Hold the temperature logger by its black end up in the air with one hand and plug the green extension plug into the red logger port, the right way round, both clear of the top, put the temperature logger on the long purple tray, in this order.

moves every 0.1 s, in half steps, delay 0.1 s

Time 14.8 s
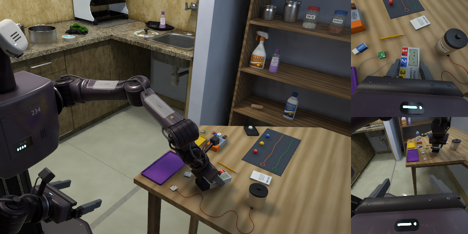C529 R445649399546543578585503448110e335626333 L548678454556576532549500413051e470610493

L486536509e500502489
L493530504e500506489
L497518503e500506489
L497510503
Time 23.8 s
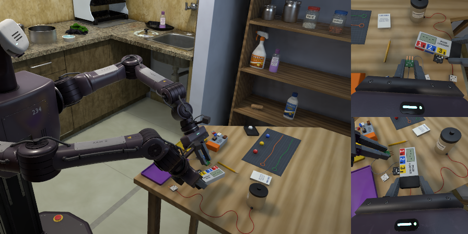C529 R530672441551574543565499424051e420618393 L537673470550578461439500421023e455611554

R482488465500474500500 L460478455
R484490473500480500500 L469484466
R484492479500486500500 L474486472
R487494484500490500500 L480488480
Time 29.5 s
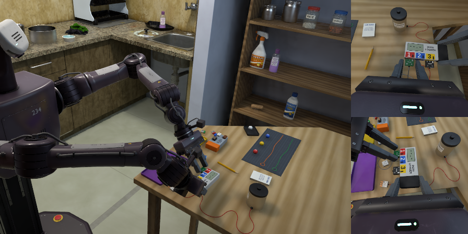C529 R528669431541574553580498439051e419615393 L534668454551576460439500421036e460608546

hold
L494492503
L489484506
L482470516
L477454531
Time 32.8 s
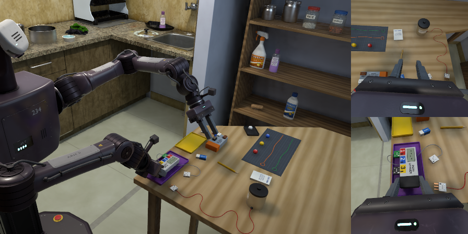C529 R494683465538573556583500444051e413623374 L544651484551576460439499421036e451609558

R499504499
hold
hold
R497502500499500501510
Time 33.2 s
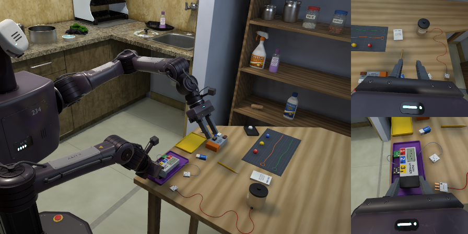C529 R494684465538573556583500444051e413623374 L544651484551576460439500421036e451609558

R497502500499500501508
hold
hold
hold
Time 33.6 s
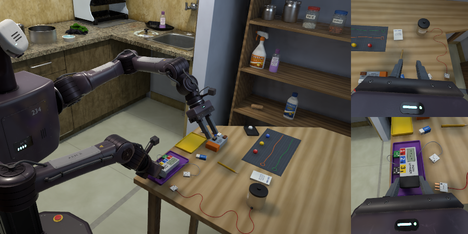C529 R494684465538574556583500444055e414623374 L544651484551576460439500421036e451609558

R497498497
R496492496
R494482494
R490468490
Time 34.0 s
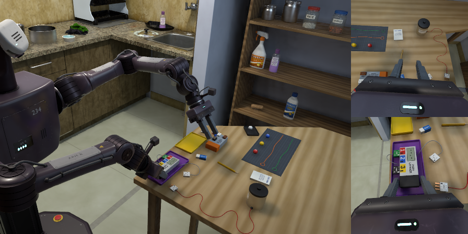C529 R494683465538574556583500444059e413622374 L544651484551576460439500421036e451609558

R486450483
R482436476e486462480
R476430468
R474434466
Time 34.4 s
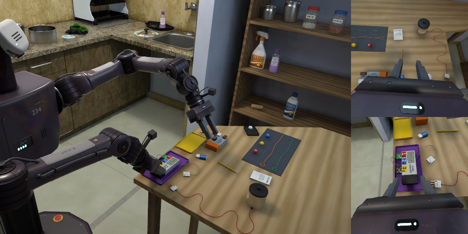C529 R491672461538574556582500443059e409615368 L544651484551576460439499421036e451609558

R479450473
R487466482
R490480490
R494490494
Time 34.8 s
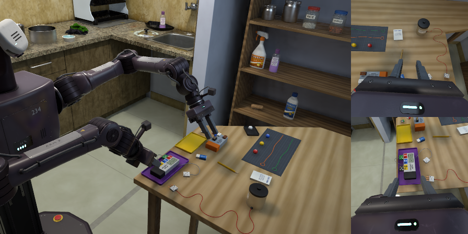C529 R487662456538574556582500443059e406611364 L544651484551576460439500421036e451609558

hold
hold
R497498500
hold
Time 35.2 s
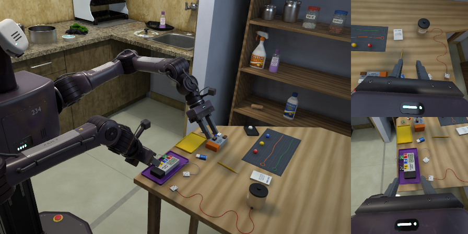C529 R487662455538574556583500444059e406611364 L544651484551576460439499421036e451609558

hold
hold
hold
hold
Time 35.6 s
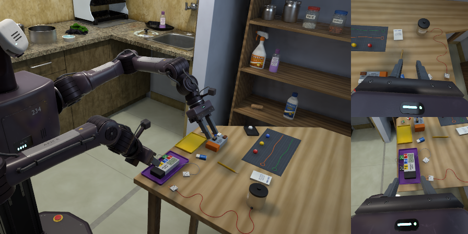C529 R487662455538574556583500444059e406611364 L544651484551576460439500421036e451609558

hold
hold
hold
hold
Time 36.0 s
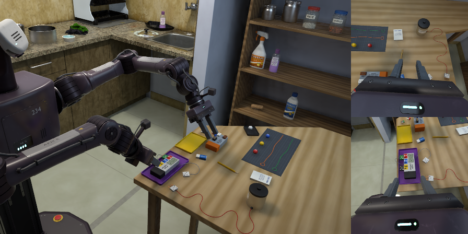C529 R487662455538574556583500444059e406611364 L544651484551576460439500421036e451609558

hold
hold
hold
hold
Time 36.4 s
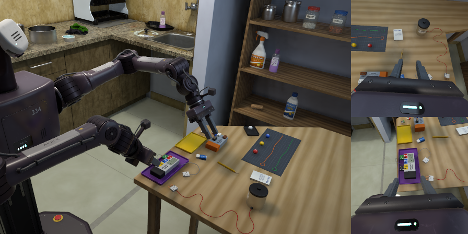C529 R487662455538574556583500444059e406611364 L544651484551576460439500421036e451609558

hold
hold
hold
hold
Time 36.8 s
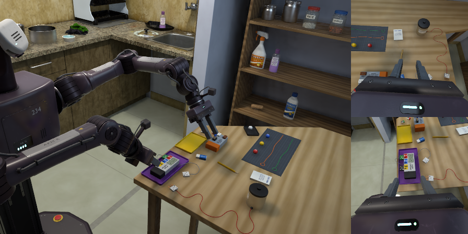C529 R487662455538574556583500444059e406611364 L544651484551576460439500421036e451609558

done
